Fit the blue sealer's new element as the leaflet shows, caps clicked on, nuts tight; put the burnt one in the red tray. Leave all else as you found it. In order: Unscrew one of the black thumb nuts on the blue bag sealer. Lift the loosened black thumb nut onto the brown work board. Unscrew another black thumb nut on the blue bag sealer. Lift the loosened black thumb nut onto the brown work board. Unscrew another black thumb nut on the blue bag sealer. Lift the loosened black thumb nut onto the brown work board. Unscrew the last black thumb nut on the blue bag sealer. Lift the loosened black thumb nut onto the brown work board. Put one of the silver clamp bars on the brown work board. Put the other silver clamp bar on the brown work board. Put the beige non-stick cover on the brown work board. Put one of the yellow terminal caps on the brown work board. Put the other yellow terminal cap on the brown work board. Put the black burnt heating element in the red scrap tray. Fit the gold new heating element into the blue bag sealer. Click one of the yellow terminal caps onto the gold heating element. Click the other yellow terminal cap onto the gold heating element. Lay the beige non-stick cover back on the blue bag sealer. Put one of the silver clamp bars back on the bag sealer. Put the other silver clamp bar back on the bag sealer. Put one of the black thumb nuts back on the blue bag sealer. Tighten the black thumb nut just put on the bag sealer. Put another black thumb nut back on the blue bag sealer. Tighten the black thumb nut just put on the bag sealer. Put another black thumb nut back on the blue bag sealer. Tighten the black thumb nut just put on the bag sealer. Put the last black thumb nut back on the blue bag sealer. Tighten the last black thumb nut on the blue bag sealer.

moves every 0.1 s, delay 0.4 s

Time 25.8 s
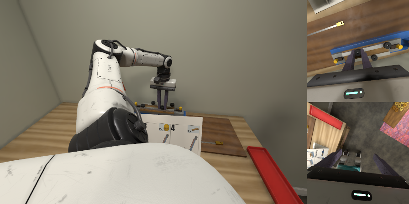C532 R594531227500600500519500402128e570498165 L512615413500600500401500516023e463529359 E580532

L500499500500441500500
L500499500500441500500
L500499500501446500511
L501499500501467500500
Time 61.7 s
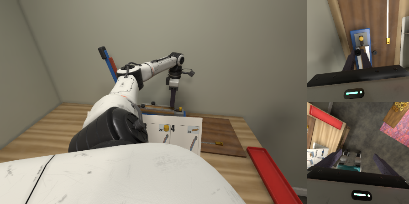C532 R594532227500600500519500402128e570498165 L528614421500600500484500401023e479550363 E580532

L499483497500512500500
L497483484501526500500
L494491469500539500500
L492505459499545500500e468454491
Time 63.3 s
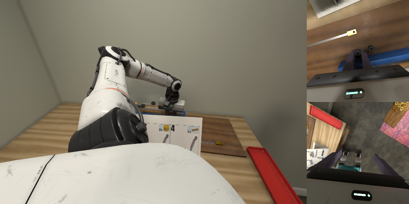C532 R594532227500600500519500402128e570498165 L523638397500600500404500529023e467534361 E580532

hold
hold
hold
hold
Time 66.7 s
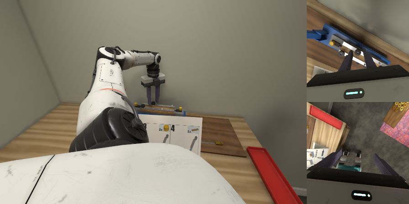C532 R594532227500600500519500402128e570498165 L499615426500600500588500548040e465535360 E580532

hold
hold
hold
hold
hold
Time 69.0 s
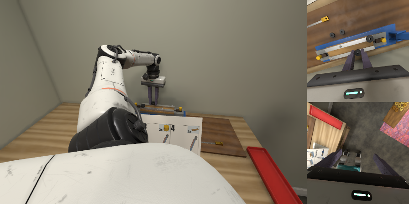C532 R594532227500600500519500402128e570498165 L499616426500600500402500519025e466533361 E580532

L499500501500446500500
L499500501500445500500
L499500501500449500510
L499500501500469500500
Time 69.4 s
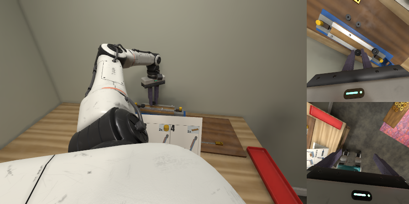C532 R594532227500600500519500402128e570498165 L499616426500600500420500440025e466532360 E580532

L499500500500489500500
hold
L500500500500504500500
L501500500500524500500
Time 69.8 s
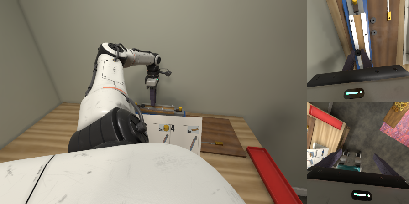C532 R594532227500600500519500402128e570498165 L499616426500600500488500401025e466532360 E580532

L500500500500545500500
L500500500500553500500
L500500500500554500500
L500500500500555501500
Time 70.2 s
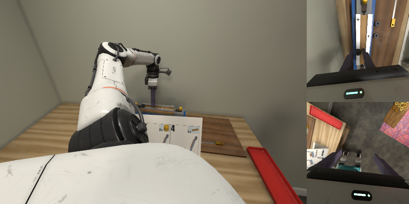C532 R594532227500600500519500402128e570498165 L499616426500600500496500400035e466531360 E580532

L500500500500555501500
L501500499500554500500
L499500500500554500500
L499500500500555500500
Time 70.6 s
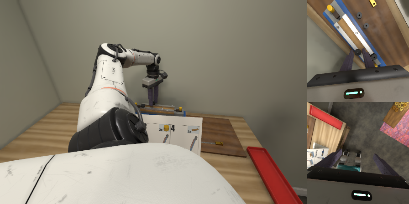C532 R594532227500600500519500402128e570498165 L499616426500600500429500429035e466532360 E580532

L500501500500555500500
L500500500500554500500
L500500500500554501500
L500500500500555501500
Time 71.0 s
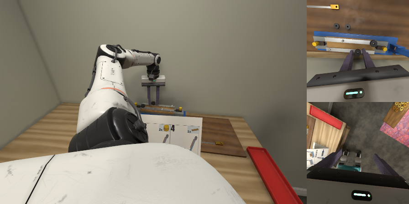C532 R594532227500600500519500402128e570498165 L499616426500600500401500516035e465533360 E580532

L501500500500555500500
L500500500500554500500
L500500500500554500500
L500500500500554500500
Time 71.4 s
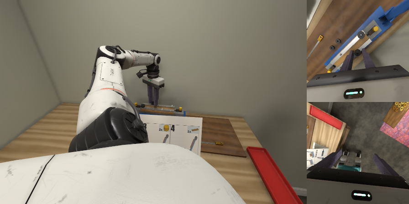C532 R594532227500600500519500402128e570498165 L499616426500600500437500578035e465534360 E580532

L500500500500555500500
L500500500500555500500
L500500500500550500478
L500500500500531500500
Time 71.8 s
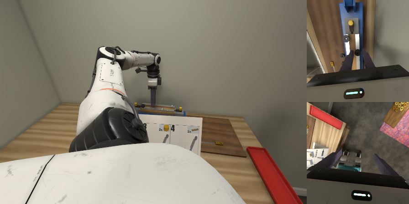C532 R594532227500600500519500402128e570498165 L499616426500600500516500599035e465535360 E580532

L500500500501511500500
hold
hold
hold
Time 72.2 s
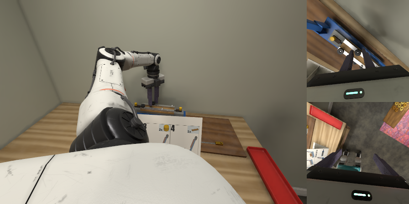C532 R594532227500600500519500402128e570498165 L499616426500600500583500556035e465535360 E580532

L500500500500496500500
L500500500500477500500
L500500500500456500500
L500500500500447500500
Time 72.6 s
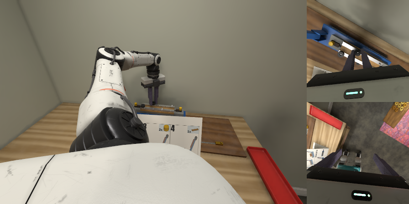C532 R594532227500600500519500402128e570498165 L499616426500600500588500548023e464535360 E580532

L500500500500446500500
L500500500500445500500
L500500500500445500500
L500500500500445500500
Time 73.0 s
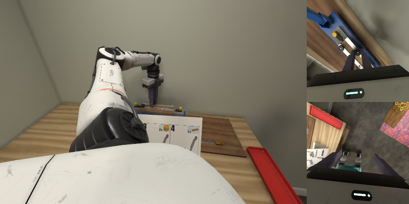C532 R594532227500600500519500402128e570498165 L499616426500600500558500582023e465535360 E580532

L500500500501445500500
L500500501501446500500
L500500501501446500500
L500500501501445500500
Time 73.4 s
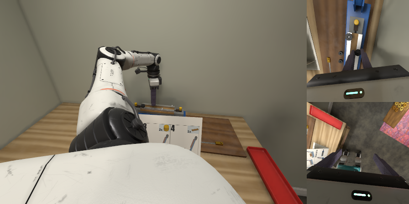C532 R594532227500600500519500402128e570498165 L499616426500600500478500598023e465535360 E580532

L500500501501445500500
L500500501501446500500
L500500501501446500500
L500500501500445500500
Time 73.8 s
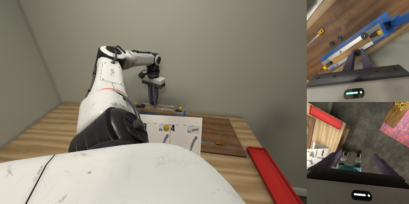C532 R594532227500600500519500402128e570498165 L499616426500600500408500539023e465534360 E580532

L500500501500445500500e503494499
L499500501501446500500
L499500501501446500500
L499500501500445500500
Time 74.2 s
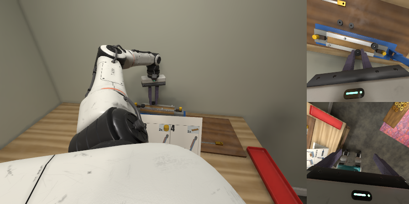C532 R594532227500600500519500402128e570498165 L499616426500600500405500468023e465533360 E580532

L499500501501449500511
L499500501501469500500
L499500500500489500500
hold
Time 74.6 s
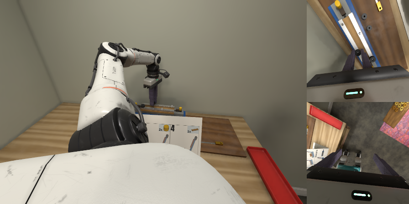C532 R594532227500600500519500402128e570498165 L499616426500600500470500405023e466531360 E580532

hold
hold
L501500500500524500500
L500500500500547500500
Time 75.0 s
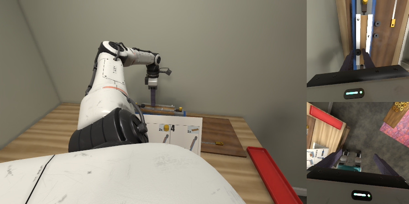C532 R594532227500600500519500402128e570498165 L499616426500600500498500400034e467531360 E580532

L500500500500554500500
L500500500500554500500
L500500500500554500500
L500500500500555500500
L500500500500555501500
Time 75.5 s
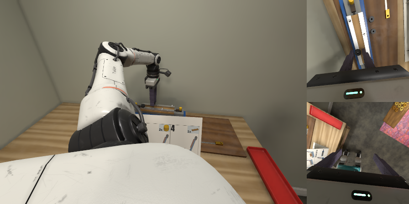C532 R594532227500600500519500402128e570498165 L499616426500600500454500411034e466531360 E580532

L500500500500554501500
L500500500500554500500
L499500500500555500500
L500500500500555500500
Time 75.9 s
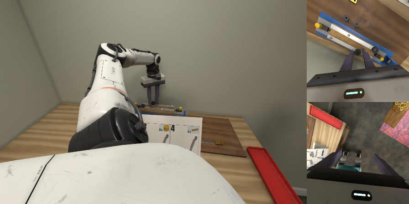C532 R594532227500600500519500402128e570498165 L499616426501600500406501465034e465532360 E580532

L500501500500554500500
L500500500500554500500
L500500500500555500500
L500500500500555500500
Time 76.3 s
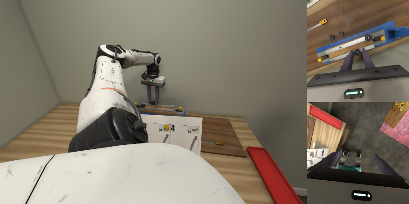C532 R594532227500600500519500402128e570498165 L499616426500600500417500555034e465533360 E580532

L500500500501554500500
L500500500501554500500
L500500501500554501500
L500500500500555501500
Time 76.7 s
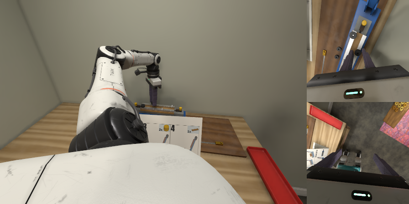C532 R594532227500600500519500402128e570498165 L499616426500600500475500597034e465534360 E580532

L500500500500551500479
L500500500500531500500
L500500500500510500500
hold
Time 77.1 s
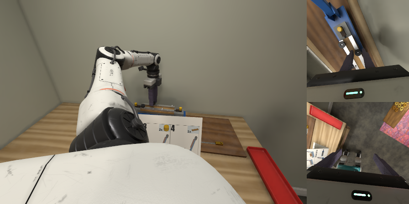C532 R594532227500600500519500402128e570498165 L499616426500600500555500584034e465535360 E580532

L500500500500500500500
hold
L500500500500496500500
L500500500500477500500
